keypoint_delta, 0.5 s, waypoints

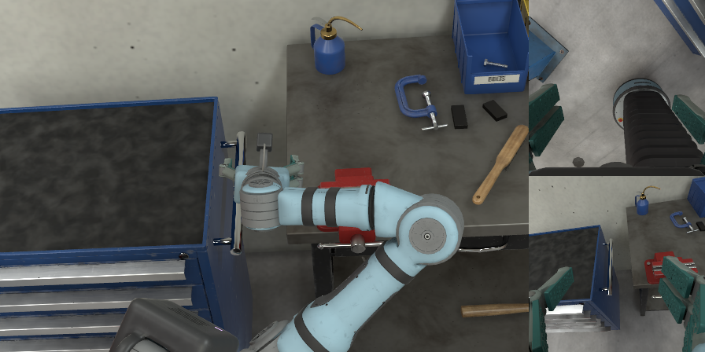R -103 1076 1028, -6 53 84, 99 15 -3, 98. L -734 1370 763, 0 100 0, 72 0 69, 120. Camera 2371, -7 73 68, 100 9 0

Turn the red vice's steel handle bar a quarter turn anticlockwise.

R500575529595544497521536433 L500500500
